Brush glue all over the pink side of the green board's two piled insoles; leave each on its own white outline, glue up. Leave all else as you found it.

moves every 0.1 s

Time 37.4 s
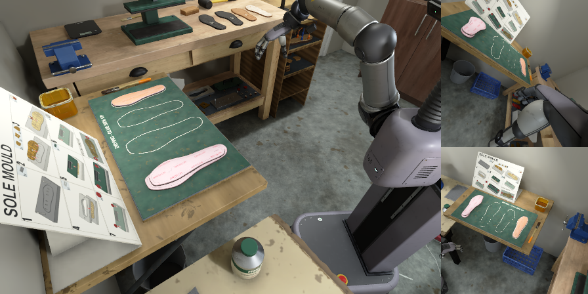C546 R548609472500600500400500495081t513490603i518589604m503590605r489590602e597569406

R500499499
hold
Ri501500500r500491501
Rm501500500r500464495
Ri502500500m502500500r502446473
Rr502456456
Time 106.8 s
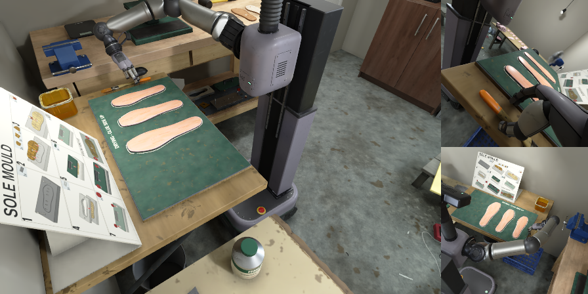C546 R411641492514599509557500418045t512513604i519567605m506573605r491535551e457583529

R515450502t500496500m499498500
R528449505m500496500r500499503
R542452509
R551457510e530517544
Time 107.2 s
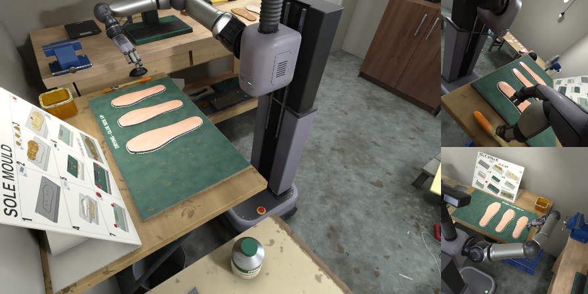C546 R418624493513599509557500418050t512509604i520570606m505571605r491533555e463579537

R549465509e525530539
R541473507e517534528
R525484504e509524515
Re502512505
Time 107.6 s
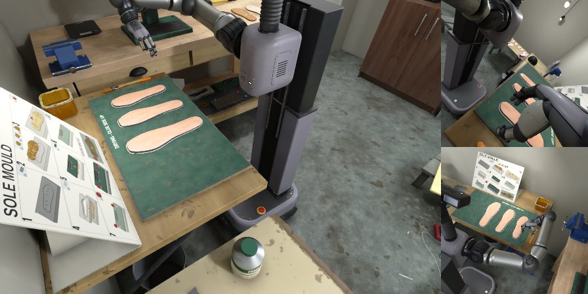C546 R432615496513599509558500418050t512508604i520570606m505571605r491533555e471589548

R504498500
hold
hold
hold
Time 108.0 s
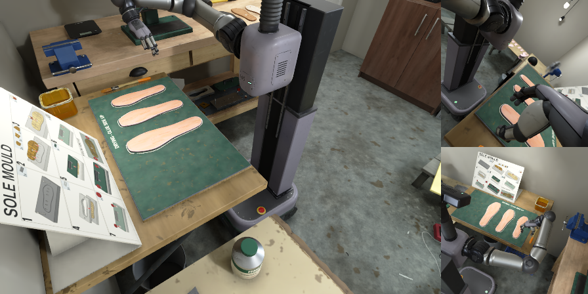C546 R434614496514599509558500418050t512508604i520570606m505571605r491533555e471590548

hold
hold
hold
hold
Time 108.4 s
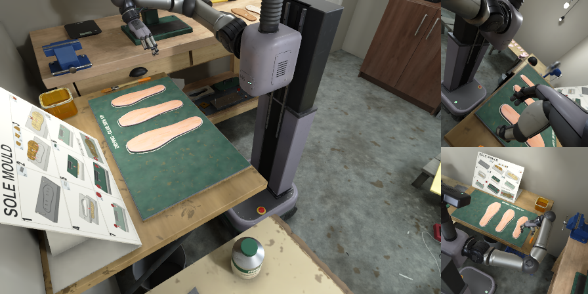C546 R434614496514599509558500418050t512508604i520570606m505571605r491533555e471590548

hold
hold
hold
hold
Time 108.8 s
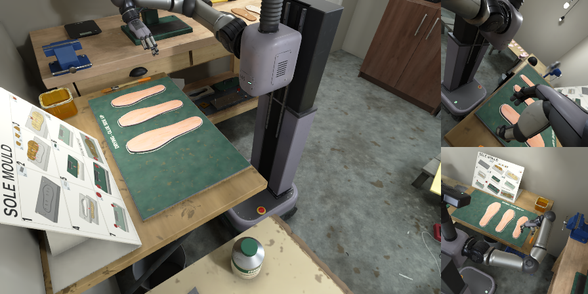C546 R434614496514599509558500418050t512508604i520570606m505571605r491533555e471590548

hold
hold
hold
hold
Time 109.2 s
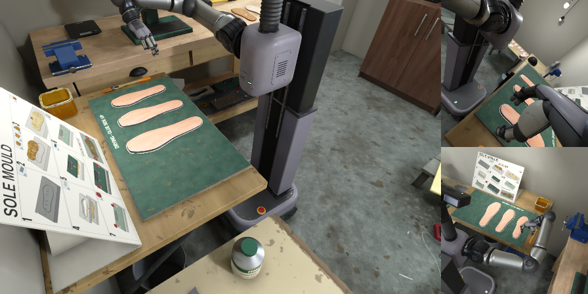C546 R434614496514599509558500418050t512508604i520570606m505571605r491533555e471590548

done
